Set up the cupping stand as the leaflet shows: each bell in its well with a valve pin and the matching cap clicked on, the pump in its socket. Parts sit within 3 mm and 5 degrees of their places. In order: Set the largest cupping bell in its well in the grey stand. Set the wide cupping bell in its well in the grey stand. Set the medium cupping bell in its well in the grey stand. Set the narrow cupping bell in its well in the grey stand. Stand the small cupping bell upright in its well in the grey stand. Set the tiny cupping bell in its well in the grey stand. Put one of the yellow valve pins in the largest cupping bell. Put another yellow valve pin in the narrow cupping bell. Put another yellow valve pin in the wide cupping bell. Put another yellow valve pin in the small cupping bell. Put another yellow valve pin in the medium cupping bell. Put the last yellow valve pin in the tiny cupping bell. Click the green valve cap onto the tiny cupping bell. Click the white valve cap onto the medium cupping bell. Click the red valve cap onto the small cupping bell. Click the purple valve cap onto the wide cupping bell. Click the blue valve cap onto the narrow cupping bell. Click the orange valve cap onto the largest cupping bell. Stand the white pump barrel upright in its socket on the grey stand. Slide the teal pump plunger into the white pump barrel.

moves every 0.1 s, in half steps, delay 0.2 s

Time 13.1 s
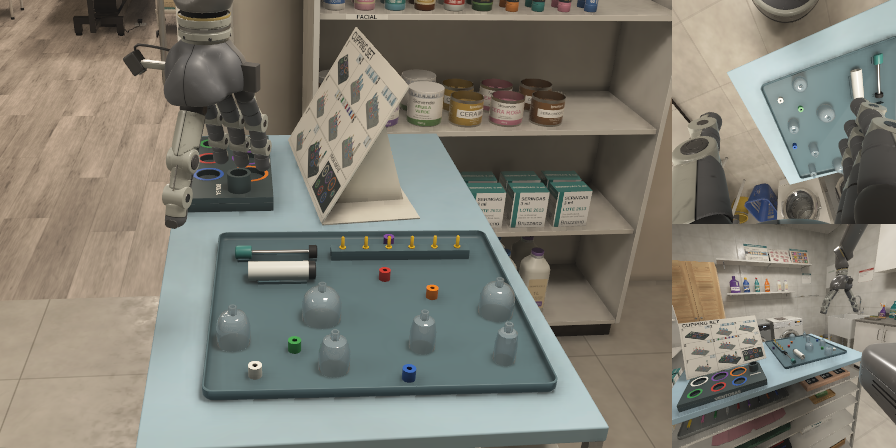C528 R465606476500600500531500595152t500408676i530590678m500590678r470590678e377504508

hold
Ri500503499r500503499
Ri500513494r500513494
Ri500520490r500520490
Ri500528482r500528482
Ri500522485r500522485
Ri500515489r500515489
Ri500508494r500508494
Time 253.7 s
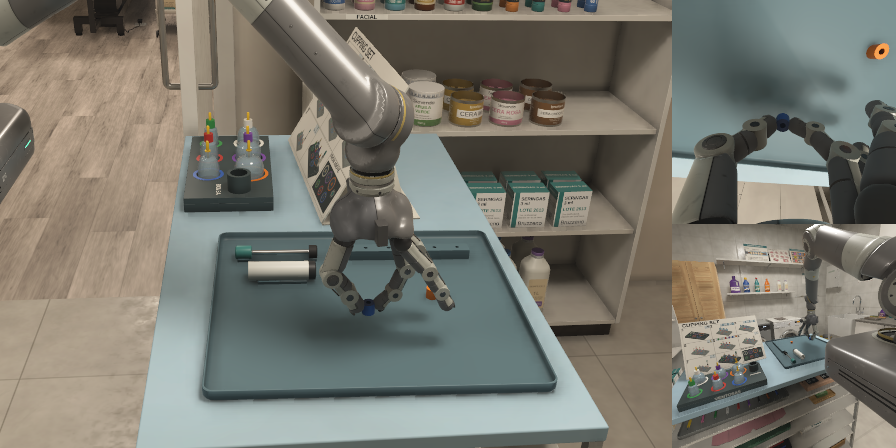C528 R517659493503600501598497520012t500480675i530605671m500515677r470605671e440536528

R447486588499502503500
R447486588
R448484590i500498501m500478490r500499500e452468552
R448486590e451472550
R448486590r500498501e450472544
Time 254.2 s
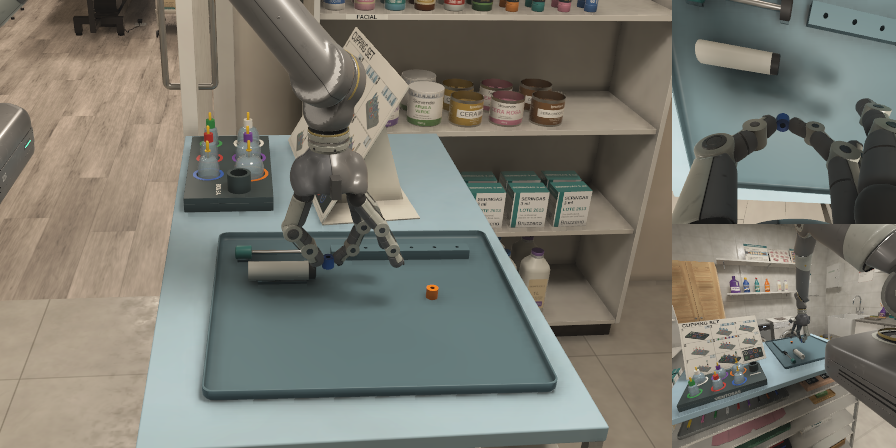C528 R502655518503600500598497518012t500480675i530596676m500515677r470599675e427524542

R449486587500502500500r500497501
R449486587
R447486588
R448486590
R448486590501502502500
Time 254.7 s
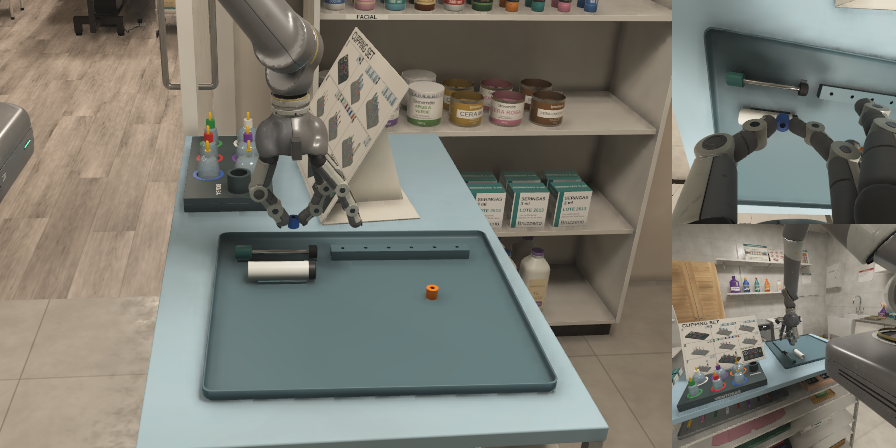C528 R486651545503600500598497517012t500480675i530595677m500515677r470595676e413516554

R447486588
R447486588e449490532
R448484590
R446486589
R447486588
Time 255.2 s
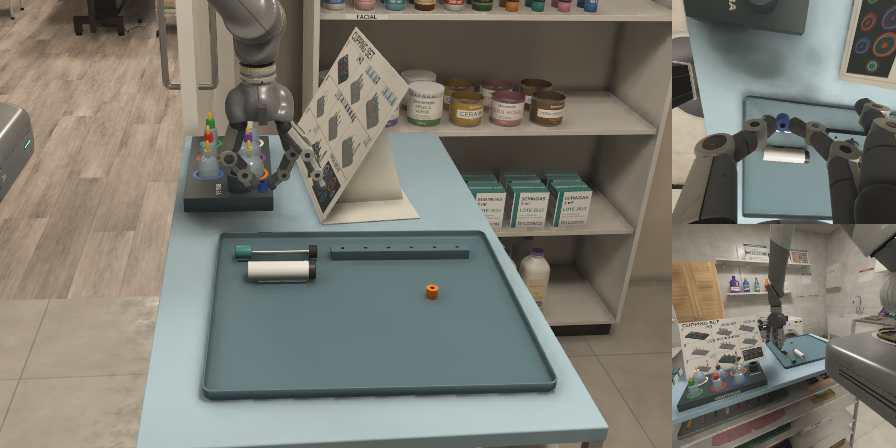C528 R471647570503600500599497516012t500480675i530595677m500515677r470595676e398511562

R450486589501502502500
R448486590
R447486588
R447488588500500500500e456506528
R447490588e458510531
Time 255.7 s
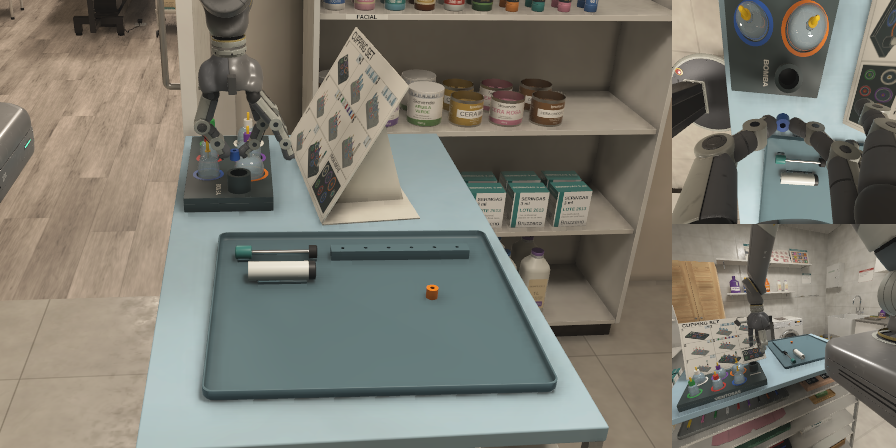C528 R456643595503600500599497515012t500480675i530595677m500515677r470595676e385509569

R449496587
R454502580500502500500
R467514557
R481522534
R493518514
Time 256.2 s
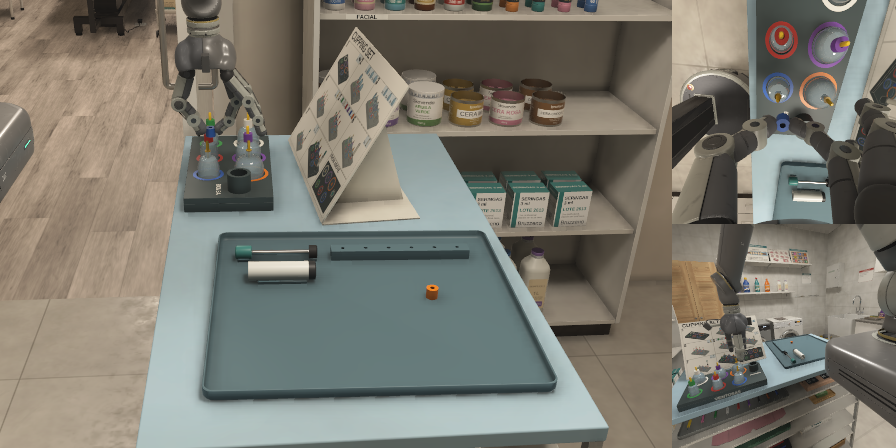C528 R444641616503600500599497514012t500480675i530595677m500515677r470595676e374512576

hold
hold
hold
hold
R500504500
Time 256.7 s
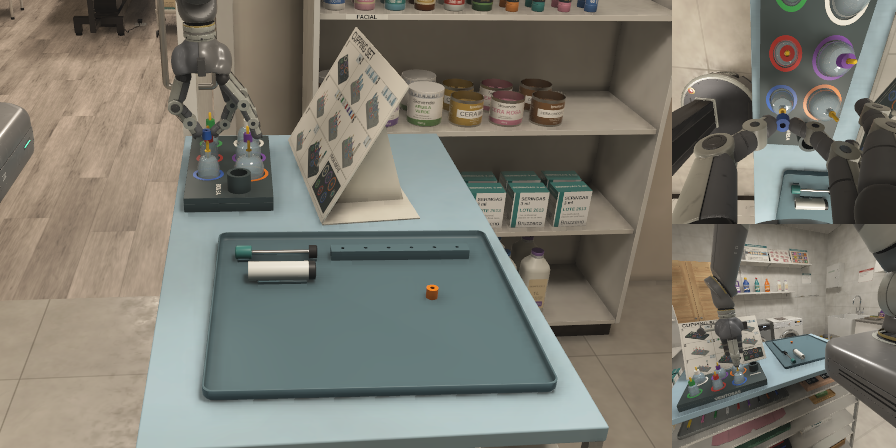C528 R441645621503600500599497514012t500480675i530595677m500515677r470595676e374514579

R499508498
R501512497
R502512499
R500510500
R500510500
R500510500
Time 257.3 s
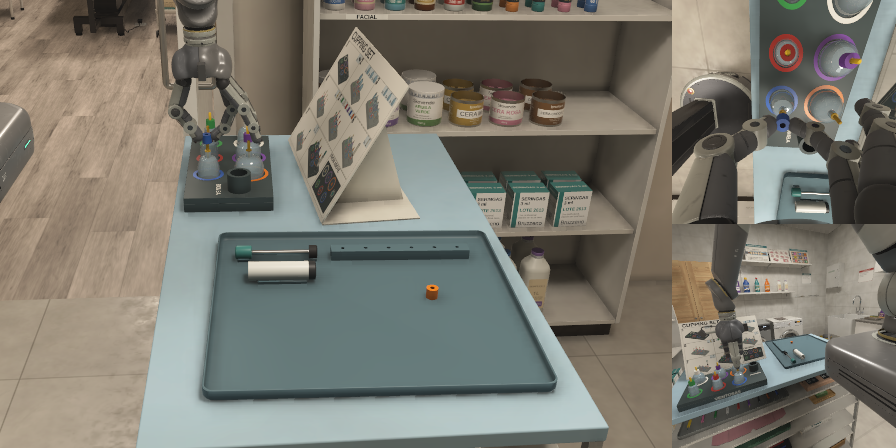C528 R441647621503600500599497514012t500480675i530595677m500515677r470595676e375515580

R500510500
R500510500t500516493m500479491r500499500
R499512498
R500512500
R500510500
